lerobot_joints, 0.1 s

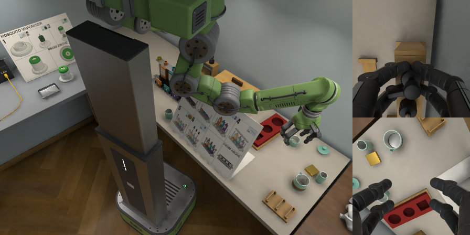R joints 69 -14 69 61 112 157 -88, 228 -579 236, 0 0 -100, -65 76 0, 56, tips 18 -36 146, 18 36 147, -18 36 147, -18 -36 146. L joints -5 52 1 31 149 102 -41, 670 145 126, 0 0 -100, 97 -26 0, 1, tips 19 8 146, 18 -9 146, -18 -11 146, -18 12 145. Torso joints 831. Base. Camera -528 -538 1039, 54 38 -75, 57 -82 -1
{"right_j1.pos": 69.2, "right_j2.pos": -13.9, "right_j3.pos": 68.7, "right_j4.pos": 61.4, "right_j5.pos": 112.2, "right_j6.pos": 157.3, "right_j7.pos": -87.8, "right_grip.pos": 44, "right_thumb_x.pos": 18.3, "right_thumb_y.pos": -36.0, "right_thumb_z.pos": 146.3, "right_index_x.pos": 18.4, "right_index_y.pos": 36.1, "right_index_z.pos": 146.6, "right_middle_x.pos": -18.4, "right_middle_y.pos": 36.0, "right_middle_z.pos": 146.5, "right_ring_x.pos": -18.4, "right_ring_y.pos": -35.8, "right_ring_z.pos": 146.4, "left_j1.pos": -5.0, "left_j2.pos": 52.3, "left_j3.pos": 1.3, "left_j4.pos": 30.9, "left_j5.pos": 148.5, "left_j6.pos": 101.7, "left_j7.pos": -41.5, "left_grip.pos": 1, "left_thumb_x.pos": 19.3, "left_thumb_y.pos": 7.8, "left_thumb_z.pos": 145.9, "left_index_x.pos": 18.4, "left_index_y.pos": -9.4, "left_index_z.pos": 145.9, "left_middle_x.pos": -18.4, "left_middle_y.pos": -10.9, "left_middle_z.pos": 146.1, "left_ring_x.pos": -18.4, "left_ring_y.pos": 12.4, "left_ring_z.pos": 145.5, "t1.pos": 831.2, "forward.pos": 0.0, "left.pos": 0.0, "turn_left.pos": 0.0}

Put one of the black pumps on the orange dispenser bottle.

{"right_j1.pos": 69.2, "right_j2.pos": -13.9, "right_j3.pos": 68.7, "right_j4.pos": 61.4, "right_j5.pos": 112.2, "right_j6.pos": 157.3, "right_j7.pos": -87.8, "right_grip.pos": 45, "right_thumb_x.pos": 18.3, "right_thumb_y.pos": -36.5, "right_thumb_z.pos": 146.2, "right_index_x.pos": 18.4, "right_index_y.pos": 36.4, "right_index_z.pos": 146.6, "right_middle_x.pos": -18.4, "right_middle_y.pos": 36.3, "right_middle_z.pos": 146.6, "right_ring_x.pos": -18.4, "right_ring_y.pos": -36.6, "right_ring_z.pos": 146.4, "left_j1.pos": -5.0, "left_j2.pos": 52.3, "left_j3.pos": 1.3, "left_j4.pos": 30.9, "left_j5.pos": 148.5, "left_j6.pos": 101.7, "left_j7.pos": -41.5, "left_grip.pos": 0, "left_thumb_x.pos": 18.5, "left_thumb_y.pos": -0.1, "left_thumb_z.pos": 142.6, "left_index_x.pos": 18.4, "left_index_y.pos": 1.2, "left_index_z.pos": 141.1, "left_middle_x.pos": -18.4, "left_middle_y.pos": 0.9, "left_middle_z.pos": 141.4, "left_ring_x.pos": -18.4, "left_ring_y.pos": 1.9, "left_ring_z.pos": 141.4, "t1.pos": 831.2, "forward.pos": 0.0, "left.pos": 0.0, "turn_left.pos": 0.0}
